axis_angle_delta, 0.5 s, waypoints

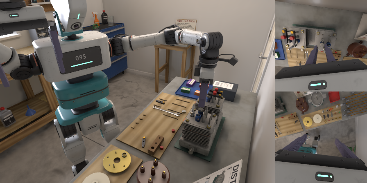R 420 -200 461, 0 0 -100, 0 -100 0, 128. L 558 361 218, 0 0 -100, 62 -79 0, 31. Base. Camera 953 -205 652, -73 46 -50, 55 83 -5

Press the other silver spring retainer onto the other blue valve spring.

right position: 0.0 0.0 0.0
left position: -6.1 3.5 -0.4; rotation: 0.00 0.00 1.00 59.7
